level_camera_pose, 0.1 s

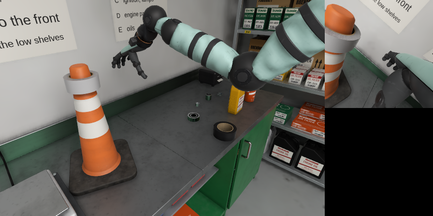R -134 249 739, -6 100 5, -77 -7 63, 96, tips 15 -32 111, 29 129 107, 5 125 113, -18 125 109, -44 119 90. Base. Camera 645, -2 48 88, 100 3 0
R467562435494600505423493563096t500500500i500500500m500500500r500500500l500500500 B500500500

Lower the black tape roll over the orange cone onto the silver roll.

R476571437495600504426493567096t500500501i500498502r500501500
